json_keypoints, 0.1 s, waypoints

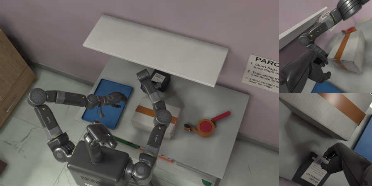R 688 -86 87, 70 -16 -69, -68 15 -72, 10, tips 15 34 124, 21 61 125, 4 57 125, -12 58 122, -28 58 109. L 466 49 172, 22 -26 -94, -61 71 -34, 26, tips 15 -26 124, 21 -67 125, 4 -67 125, -12 -68 121, -28 -69 110. Base. Camera -293 -512 1856, 44 25 -86, 30 -95 -11
{"right": {"points": [604.0, -66.6, 170.2, 698.5, -88.1, 98.0, 678.4, -83.7, 76.4], "thumb": [15.4, 34.0, 124.5], "index": [20.8, 60.7, 125.3], "middle": [3.9, 56.9, 125.4], "ring": [-12.5, 57.7, 121.8], "little": [-27.6, 58.4, 109.1]}, "left": {"points": [438.9, 80.1, 284.8, 451.6, 65.4, 164.2, 479.8, 32.6, 179.9], "thumb": [15.5, -26.1, 124.3], "index": [21.2, -67.2, 125.4], "middle": [3.6, -67.1, 125.1], "ring": [-12.4, -67.9, 121.4], "little": [-28.0, -69.5, 109.7]}, "base": [0.0, 0.0, 0.000]}

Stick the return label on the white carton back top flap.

{"right": {"points": [605.2, -67.1, 174.4, 697.1, -88.5, 99.6, 683.7, -85.4, 85.0], "thumb": [14.9, 40.3, 124.5], "index": [20.8, 54.3, 125.3], "middle": [3.9, 50.4, 125.4], "ring": [-12.5, 51.1, 121.8], "little": [-27.7, 53.4, 109.1]}, "left": {"points": [438.1, 79.4, 284.9, 451.9, 64.8, 164.4, 479.9, 32.6, 180.1], "thumb": [15.4, -26.0, 124.3], "index": [21.2, -67.3, 125.4], "middle": [3.6, -67.1, 125.0], "ring": [-12.4, -68.0, 121.4], "little": [-28.0, -69.7, 109.7]}, "base": [0.1, -0.1, 0.000]}
